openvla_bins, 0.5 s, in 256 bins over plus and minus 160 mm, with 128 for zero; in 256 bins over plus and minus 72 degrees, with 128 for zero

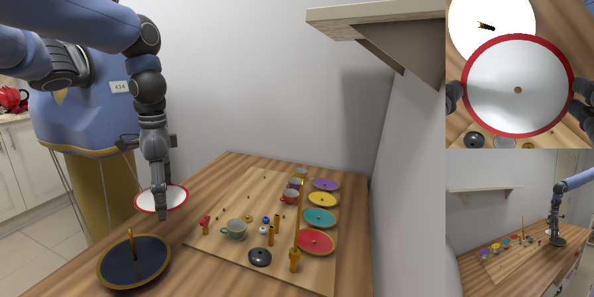R -153 114 606, 2 94 35, -23 -34 91, 126, tips 0 -78 176, 15 70 178, -15 70 178. Base. Camera 475, -1 -94 -35

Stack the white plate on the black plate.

84 152 81 128 128 128 186 128 128 128 128 128 128 128 128 128 128 128 128
